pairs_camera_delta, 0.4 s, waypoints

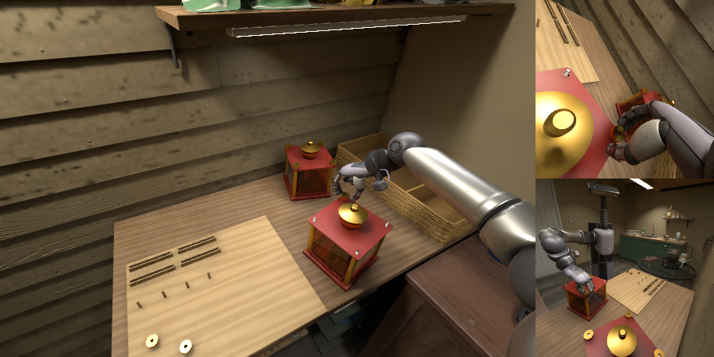R 214 43 657, 1 80 60, -69 -43 58, 30, tips 12 18 105, 20 61 105, 5 61 105, -8 34 55. Base. Camera 595, 0 -79 -61

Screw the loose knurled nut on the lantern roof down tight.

position x=-2 y=+0 z=+0 rotation rx=+0.2 ry=-12.0 rz=-8.2 grip=-12 thumb thumb_x=+1 thumb_y=+4 thumb_z=+0 index index_x=+0 index_y=-7 index_z=+0 middle middle_x=+0 middle_y=-9 middle_z=+0 ring ring_x=+0 ring_y=+0 ring_z=+0 | base forward=+0 left=+0 turn_left=+0.0
